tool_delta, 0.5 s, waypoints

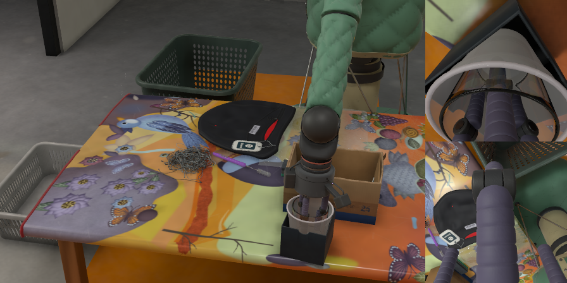R -25 547 1869, 0 100 0, 20 0 98, 102. L 196 843 1049, -5 100 -8, 52 9 85, 27. Camera 911, -1 51 86, 100 2 0

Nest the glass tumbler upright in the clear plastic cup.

R500500500500500500500 L500500508501500500514
